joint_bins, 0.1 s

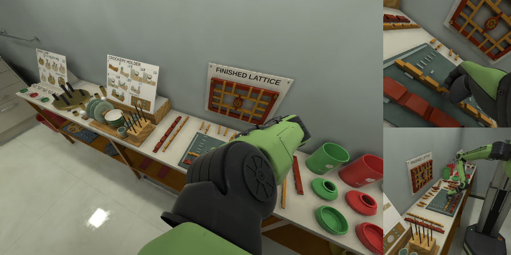R joints -57 57 121 -81 133, 144 -471 39, -2 -6 -100, 2 -100 6, 7, tips 15 36 124, 23 58 125, 6 57 125, -10 36 63. Torso joints 772. Base. Head -65 48. Camera 83 -72 746, 28 -61 -74, -91 -42 0

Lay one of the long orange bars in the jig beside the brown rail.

129 127 126 130 127 0 128 128 128 128 128 128 128 128 128 128 128 128 128 128 128 128 128 128
